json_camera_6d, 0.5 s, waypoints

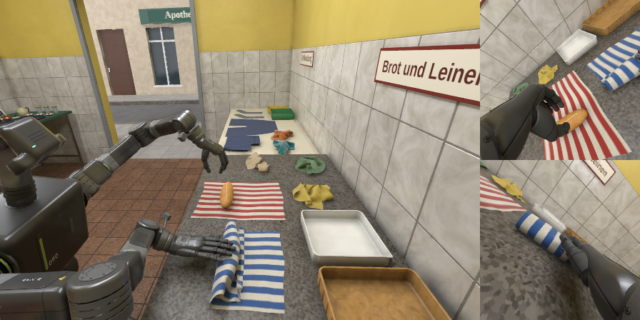R -101 329 768, 50 81 32, 86 -43 -26, 30, tips 56 104 74, 27 144 96, 4 154 101, -18 146 96, -40 123 86. L -101 40 947, 3 91 41, -100 0 6, 32, tips 15 -23 124, 21 -70 125, 4 -70 125, -13 -71 122, -28 -73 110. Base. Camera 604, -3 -91 -41
{"right": {"position": [-0.101, 0.329, 0.768], "rotation": [0.072, -0.409, 0.910, 0.864, -0.430, -0.262], "gripper": 0.030, "thumb": [0.056, 0.104, 0.074], "index": [0.027, 0.144, 0.096], "middle": [0.004, 0.154, 0.101], "ring": [-0.018, 0.146, 0.096], "little": [-0.040, 0.123, 0.086]}, "left": {"position": [-0.101, 0.040, 0.947], "rotation": [-0.055, 0.409, -0.911, -0.998, 0.003, 0.062], "gripper": 0.032, "thumb": [0.015, -0.023, 0.124], "index": [0.021, -0.070, 0.125], "middle": [0.004, -0.070, 0.125], "ring": [-0.013, -0.071, 0.122], "little": [-0.028, -0.073, 0.110]}, "base": [0.000, 0.000, 0.000]}

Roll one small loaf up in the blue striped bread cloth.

{"right": {"position": [-0.101, 0.328, 0.768], "rotation": [0.072, -0.409, 0.910, 0.867, -0.425, -0.260], "gripper": 0.030, "thumb": [0.055, 0.104, 0.074], "index": [0.027, 0.144, 0.095], "middle": [0.004, 0.154, 0.102], "ring": [-0.018, 0.143, 0.100], "little": [-0.040, 0.123, 0.085]}, "left": {"position": [-0.101, 0.040, 0.947], "rotation": [-0.055, 0.409, -0.911, -0.998, 0.002, 0.062], "gripper": 0.032, "thumb": [0.015, -0.023, 0.124], "index": [0.021, -0.070, 0.125], "middle": [0.004, -0.070, 0.125], "ring": [-0.013, -0.071, 0.122], "little": [-0.028, -0.073, 0.110]}, "base": [0.000, 0.000, 0.000]}
